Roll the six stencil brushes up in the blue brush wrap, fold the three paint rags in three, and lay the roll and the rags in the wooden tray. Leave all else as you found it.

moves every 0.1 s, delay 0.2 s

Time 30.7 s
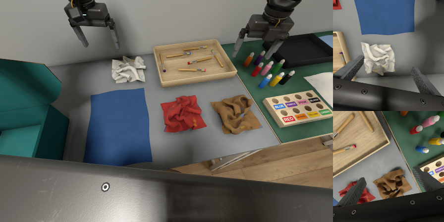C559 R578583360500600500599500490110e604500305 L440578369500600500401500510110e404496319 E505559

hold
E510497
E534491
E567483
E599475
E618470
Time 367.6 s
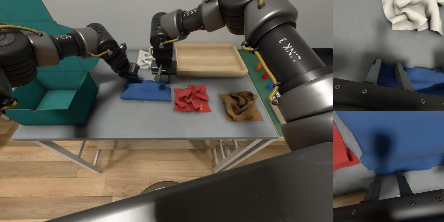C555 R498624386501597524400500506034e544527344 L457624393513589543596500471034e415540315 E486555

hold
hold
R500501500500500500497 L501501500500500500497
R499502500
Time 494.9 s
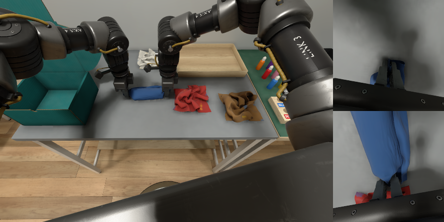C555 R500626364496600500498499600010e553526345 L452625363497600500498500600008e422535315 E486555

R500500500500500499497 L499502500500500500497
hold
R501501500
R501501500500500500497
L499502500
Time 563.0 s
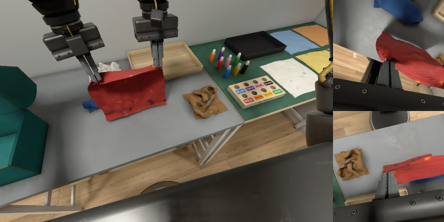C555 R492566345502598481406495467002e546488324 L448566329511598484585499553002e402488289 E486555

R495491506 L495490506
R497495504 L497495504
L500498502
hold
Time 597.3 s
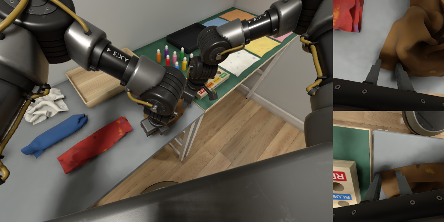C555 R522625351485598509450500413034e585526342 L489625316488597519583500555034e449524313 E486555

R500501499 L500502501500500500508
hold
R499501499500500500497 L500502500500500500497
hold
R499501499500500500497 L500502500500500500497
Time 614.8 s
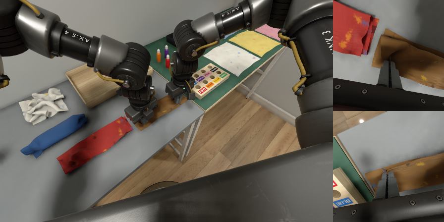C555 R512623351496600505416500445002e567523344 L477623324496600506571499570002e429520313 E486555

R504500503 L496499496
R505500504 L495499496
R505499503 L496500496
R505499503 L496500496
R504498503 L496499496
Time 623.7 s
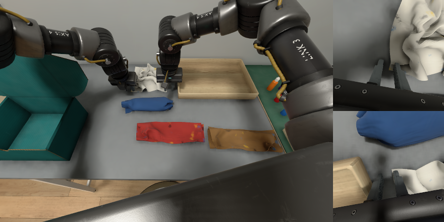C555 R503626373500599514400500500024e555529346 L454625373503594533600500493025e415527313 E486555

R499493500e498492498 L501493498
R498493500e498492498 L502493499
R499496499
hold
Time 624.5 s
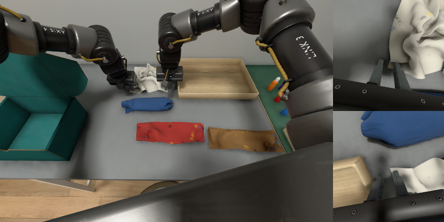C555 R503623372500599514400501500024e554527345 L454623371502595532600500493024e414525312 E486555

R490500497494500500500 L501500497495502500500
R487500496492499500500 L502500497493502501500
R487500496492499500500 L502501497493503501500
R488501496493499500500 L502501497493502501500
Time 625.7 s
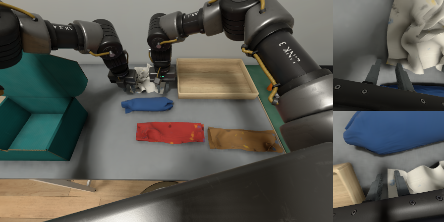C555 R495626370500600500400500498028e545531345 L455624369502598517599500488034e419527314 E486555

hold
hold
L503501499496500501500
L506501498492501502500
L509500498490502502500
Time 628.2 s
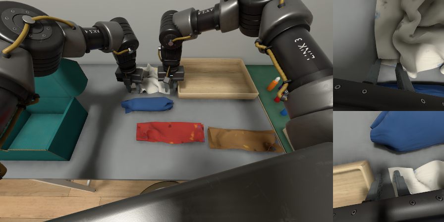C555 R504623369500600500400500498028e555527345 L460626369500600500599500485034e433534316 E486555

R499498500
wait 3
R500500501
hold
hold
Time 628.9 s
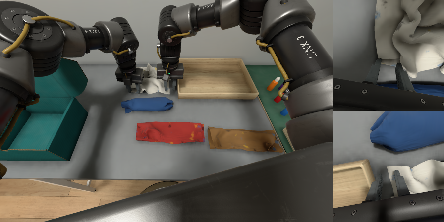C555 R503621369500600500400500498028e554526345 L460626369500600500599500485034e434534316 E486555

hold
R499502499500501501472
R497504497500502502500
R496506495500503503500
R495507495499502503500
R496507497499501502500
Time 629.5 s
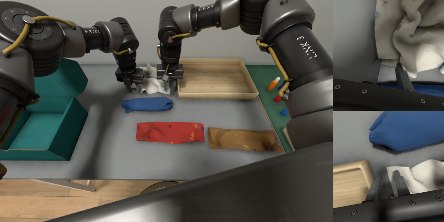C555 R503622369499600500400499500018e555528345 L460626369500600500599500485034e434534316 E486555

R497507499500501501500
R498507500
R498506500
R499505500
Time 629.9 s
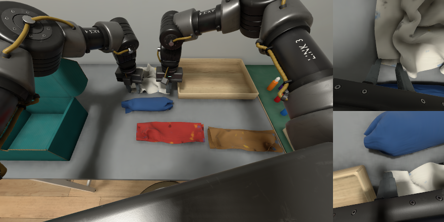C555 R501625367496600500400496502000e556530346 L460626369500600500599500485034e434534316 E486555

R499503500
hold
R500503500
hold
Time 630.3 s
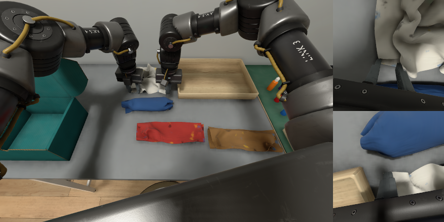C555 R501626368496600500400496502000e555531346 L460626369500600500599500485034e434534316 E486555

hold
R500502500500500500534
hold
hold
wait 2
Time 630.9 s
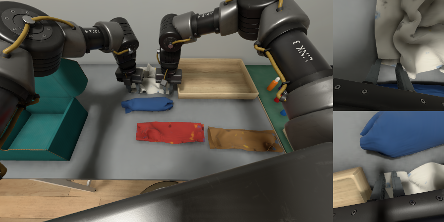C555 R501626368496600501400496502030e555531346 L460626369500600500599500485034e434534316 E486555

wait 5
R501503500499500499500
R501503500499500497500
R500503500500500496500
hold
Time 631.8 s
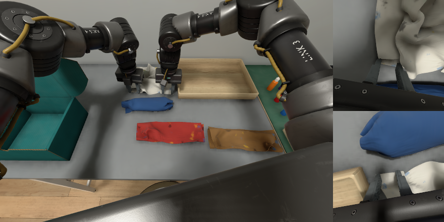C555 R501626368497600500400497502034e554531346 L460626369500600500599500485034e434534316 E486555

hold
hold
R501503500499500500497 L500502500500500500497
L501502500
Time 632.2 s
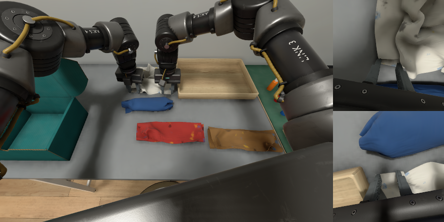C555 R501626368500600501400500502034e552530346 L460626369500600500599500485034e434534316 E486555

R502503500 L501502500500500500497
R502503500500500499497
L500502500499500500497
R501503500500500499497
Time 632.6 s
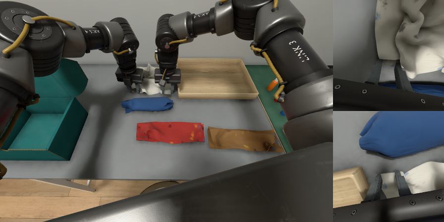C555 R501626368499600500400499502028e553531346 L461626369500600500599500485029e434534316 E486555

L500502500500500500497
R501503500500500500497
L500502500500500500497
R501503500499500499497
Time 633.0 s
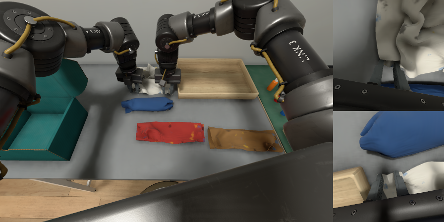C555 R501626368500600500400500502022e553530346 L461626369500600500599500485024e434534316 E486555

R501503500499500499500 L500502500500500500497
R501503500500500499497
L499502500499500500497
R501503500499500500497
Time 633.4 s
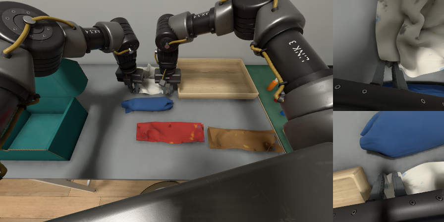C555 R501626368500600500400500502017e552530346 L461626369500600500599500485018e434534316 E486555

R501503500499500500500 L500502500500500500497
R501503500499500499497
R501503500500500499500 L500502500500500500497
R501503500500500499497
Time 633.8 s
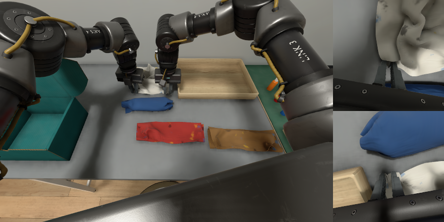C555 R501626367499600500400499502011e552531346 L461626369500600500599500484012e433534316 E486555

L500502500500500500497
R501503500500500500497
hold
hold
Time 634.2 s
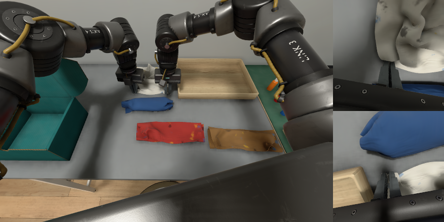C555 R501626368500600500400500502002e552530346 L461626369500600500599500484002e433534316 E486555

hold
R501503500 L500502500
hold
R502503500 L501502500
hold
R503503500 L502502500
hold
L502502499
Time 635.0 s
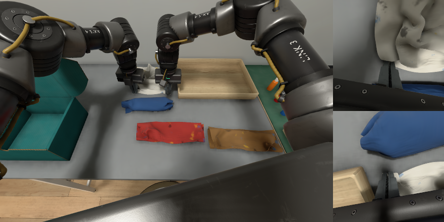C555 R501626367500600501400500502002e553530346 L461626369500600500599500484002e434534316 E486555

R502503500
R503503500 L501502500
L501502500
R503503500 L502502500
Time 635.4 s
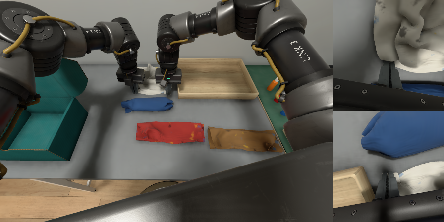C555 R502626367500600501400500501002e554530346 L462626369500600501599500485002e434534316 E486555

hold
R503503500 L502502499
hold
R503503500
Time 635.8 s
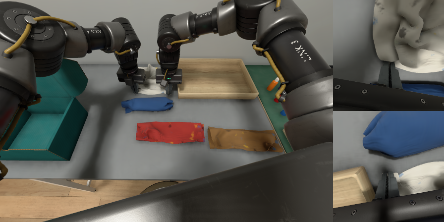C555 R502626367499600501400499501002e554530346 L462626369500600500599500484002e435534316 E486555

L501502500
R503503500
L502502500
R503503500
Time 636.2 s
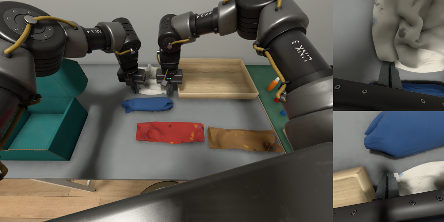C555 R503626367500600501400499501002e555530346 L463626369500600501599500484002e435534316 E486555

L502502500
R503503500
L501502499
R503503501 L501502499
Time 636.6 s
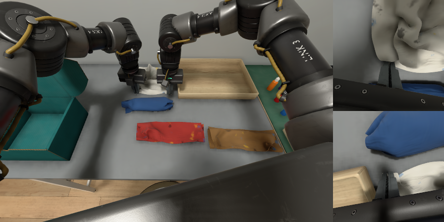C555 R503626367499600501400499501002e555530346 L463626369500600500599500484002e435534316 E486555

hold
L501502500
hold
hold
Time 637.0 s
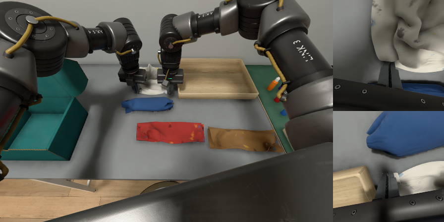C555 R504626367500600501400499501002e555530346 L463626369500600501599500484002e435534316 E486555

hold
R501500500e497497500 L500500500
R501494500e497490500 L500494500e502493500
R501485500e498482500 L500485500e502484500
R501476500e499476500 L500476499e501477500
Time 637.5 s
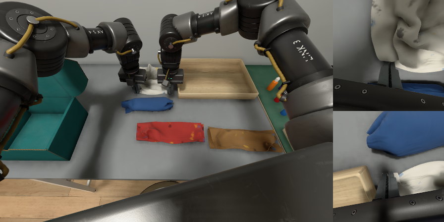C555 R504626367500600500400500502002e555529346 L464627368500600500599500484002e435534316 E486555

R500470499e500473499 L500470499500500500500e500473500
R500472499e500474499 L500472499e500474499
R500477500e500478500 L500477500e500478500
R500479501e499479500 L500479500e500478500
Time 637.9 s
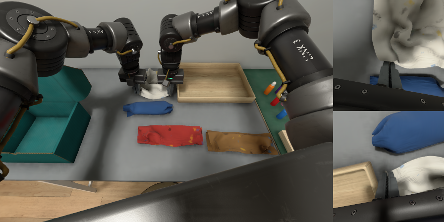C555 R504625367500600500400500502002e555528346 L464625368500600500599500484002e436532316 E486555

R500480500e499480500 L500480501e500479500
R500485500e499484501 L499485500e501484501
Re499492501 Le501492501
R500499500
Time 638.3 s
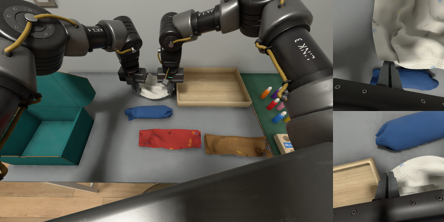C555 R504625367500600500400500502002e555528345 L464625368500600500599500484002e436533316 E486555

hold
hold
hold
hold
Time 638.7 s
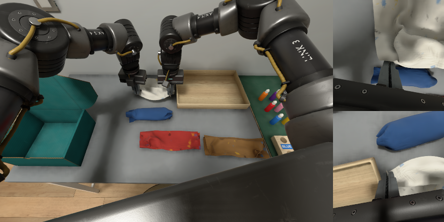C555 R504627367500600500400500502002e555530345 L463627368500600500599500484002e436534316 E486555

R499493504501501500500 L498493503502498500497
R497486508503502500500 L496486508503495499500
R495479513505502501500 L494478512505493499500
R494474515506503501500 L492474514506491498505
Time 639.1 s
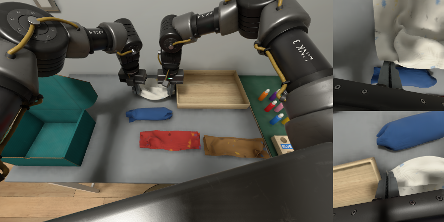C555 R504625368500600501400500502002e555528345 L463625369500600502599500486002e434533316 E486555

R494470518507503502500 L491470516507490498500
R494468520508504502500 L491468518508490498500
R495467521508504502500 L492466519508491497500
R495467521507503502500 L493466520507491497500
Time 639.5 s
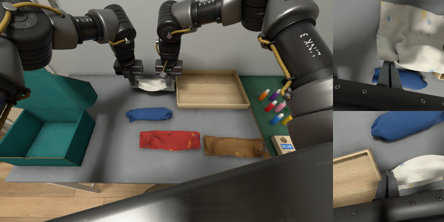C555 R502615375498600510400497506002e555522344 L460615375502599510600498498002e430527315 E486555

R496467520507503501500 L493466520507492497500
R497467520507503501500 L495467520507494498500
R497467520507503501500 L496468520506495498500
R498469520506502502500 L498469519506495498500
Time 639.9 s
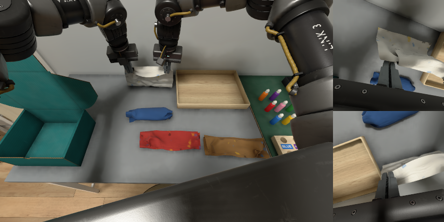C555 R500601383497598520401495511002e554515341 L457601383504598520599494510002e428521313 E486555

R498472518505502501500e496484493 L498471518505496499500
R499475516504502501500 L498475515505497499500
R499479513504502501500 L498479513504497499500
R499482511504501501500 L497482511504497499500
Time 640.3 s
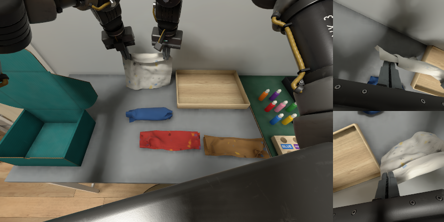C555 R499589391496596528401492513002e552509339 L456589391505596528598491515002e432517312 E486555

R499486508503501501500 L499486509
R500490507 L499490507502499499500
R500494504501500500500 L500494504
hold
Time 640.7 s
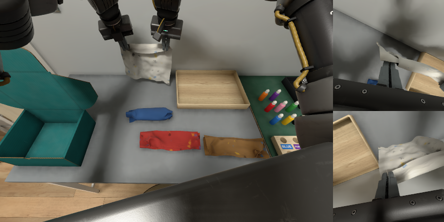C555 R499583395495595532402490515002e552507338 L456583395505595532598489518002e435516312 E486555

hold
hold
hold
hold
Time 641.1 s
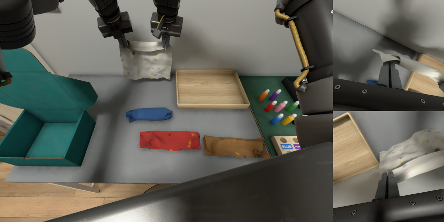C555 R499582396495595532402490514002e551507338 L455582395506594533598488518002e435516312 E486555

hold
hold
hold
hold
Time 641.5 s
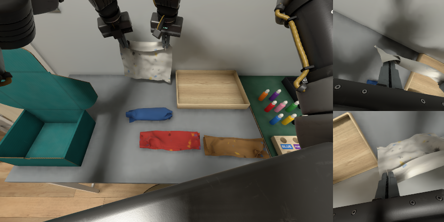C555 R499582396495595532402490514002e551507337 L455582395506594533598488518002e435516312 E486555

hold
hold
hold
hold
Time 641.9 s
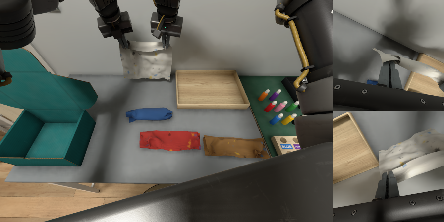C555 R499582396495595532402490514002e551507338 L455582395506594533598488518002e435516312 E486555

hold
hold
hold
hold
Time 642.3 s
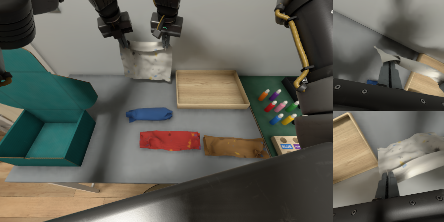C555 R499582396495595532402490514002e551507338 L455582395506594533598488518002e435516312 E486555

hold
hold
hold
hold
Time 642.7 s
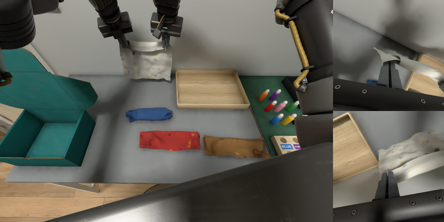C555 R499582396495595532402490514002e551507338 L455582395506594533598488518002e435516312 E486555

hold
hold
hold
hold
